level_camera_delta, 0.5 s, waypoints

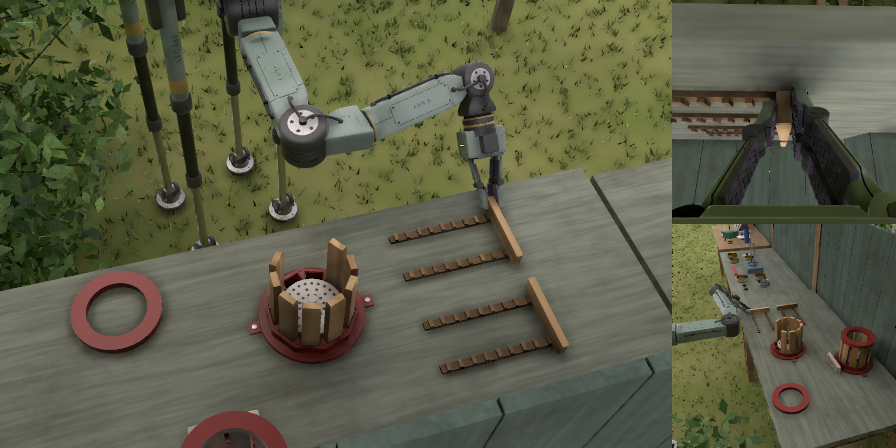R 372 1225 930, 21 68 -70, 96 1 29, 14. Base. Camera 2058, 4 82 57, 100 -5 0

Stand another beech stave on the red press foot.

R429397462526524460487 B500500500
